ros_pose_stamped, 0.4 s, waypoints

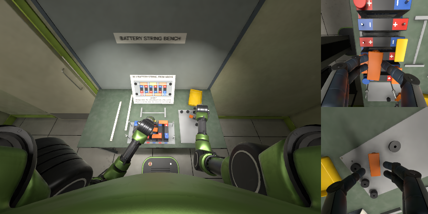R 528 -326 931, -1 0 -100, -92 40 0, 40, tips 0 -29 146, 12 27 147, -12 28 147. L 361 70 1044, -2 -1 -100, 99 -12 -2, 27, tips 0 23 145, 12 -21 147, -12 -21 147. Base. Head 0 60. Camera 100 0 1834, 50 0 -87, 0 -100 0
right_pose: {position: {x: 0.5281, y: -0.3263, z: 0.9306}, orientation: {x: 0.550, y: -0.835, z: -0.001, w: 0.003}}
right_gripper: {position: 0.0398}
right_thumb: {thumb_x: 0.0000, thumb_y: -0.0293, thumb_z: 0.1457}
right_index: {index_x: 0.0115, index_y: 0.0275, index_z: 0.1467}
right_middle: {middle_x: -0.0115, middle_y: 0.0278, middle_z: 0.1469}
left_pose: {position: {x: 0.3609, y: 0.0698, z: 1.0437}, orientation: {x: -0.747, y: -0.665, z: 0.010, w: 0.003}}
left_gripper: {position: 0.0266}
left_thumb: {thumb_x: 0.0000, thumb_y: 0.0230, thumb_z: 0.1447}
left_index: {index_x: 0.0115, index_y: -0.0208, index_z: 0.1465}
left_middle: {middle_x: -0.0115, middle_y: -0.0208, middle_z: 0.1465}
base: {forward: 0.0000, left: 0.0000, turn_left: 0.000}
head: {pan: -0.001, tilt: 1.048}

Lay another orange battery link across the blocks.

right_pose: {position: {x: 0.5268, y: -0.3266, z: 0.9249}, orientation: {x: 0.549, y: -0.836, z: 0.000, w: 0.001}}
right_gripper: {position: 0.0397}
right_thumb: {thumb_x: 0.0000, thumb_y: -0.0284, thumb_z: 0.1459}
right_index: {index_x: 0.0115, index_y: 0.0279, index_z: 0.1467}
right_middle: {middle_x: -0.0115, middle_y: 0.0279, middle_z: 0.1469}
left_pose: {position: {x: 0.3262, y: 0.1445, z: 1.0199}, orientation: {x: -0.718, y: -0.696, z: 0.012, w: 0.004}}
left_gripper: {position: 0.0120}
left_thumb: {thumb_x: 0.0000, thumb_y: 0.0086, thumb_z: 0.1404}
left_index: {index_x: 0.0115, index_y: -0.0082, index_z: 0.1426}
left_middle: {middle_x: -0.0115, middle_y: -0.0086, middle_z: 0.1425}
base: {forward: 0.0001, left: 0.0002, turn_left: 0.000}
head: {pan: -0.002, tilt: 1.046}
